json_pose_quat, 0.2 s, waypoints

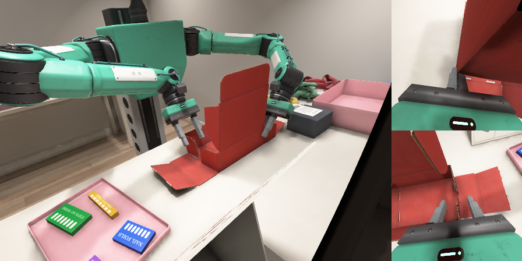R 493 -120 862, 57 -3 -82, -5 -100 1, 54. L 612 99 830, -3 -60 -80, -100 4 1, 3. Base. Camera 940 -463 1184, -69 55 -46, 66 75 -9
{"right": {"position": [0.493, -0.120, 0.862], "rotation": [0.011, 0.954, -0.023, 0.300], "gripper": 0.054}, "left": {"position": [0.612, 0.099, 0.830], "rotation": [0.232, 0.658, -0.683, 0.216], "gripper": 0.003}, "base": [0.000, 0.000, 0.000]}

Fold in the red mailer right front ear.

{"right": {"position": [0.518, -0.122, 0.827], "rotation": [0.009, 0.952, -0.022, 0.304]}, "left": {"position": [0.612, 0.099, 0.828], "rotation": [0.231, 0.658, -0.683, 0.217], "gripper": 0.000}}
